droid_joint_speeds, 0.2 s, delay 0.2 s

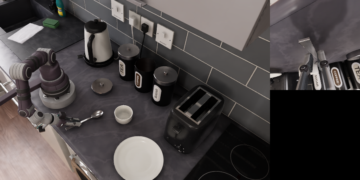R joints 49 59 1 104 -45 38 75, 216 -34 945, 14 69 -71, -98 20 0, 9. Camera 779 -236 1780, -47 47 -75, 68 73 2

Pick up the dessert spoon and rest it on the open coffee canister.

[-0.48, -0.57, 0.50, 0.10, 0.05, 0.08, 0.72, 1.00]
